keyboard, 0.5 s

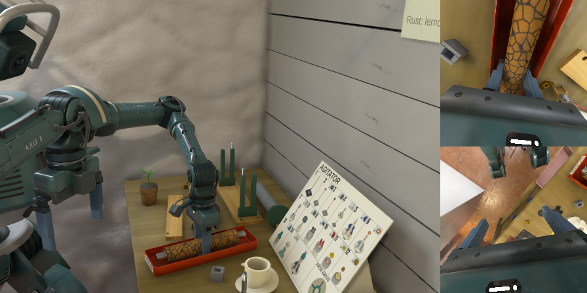R -257 400 691, 0 100 0, 42 0 91, 110. L -42 647 1024, 0 100 0, -45 0 89, 39. Base. Camera 675, 0 33 94, 100 -1 0

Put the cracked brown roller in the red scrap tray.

L> f8 x10
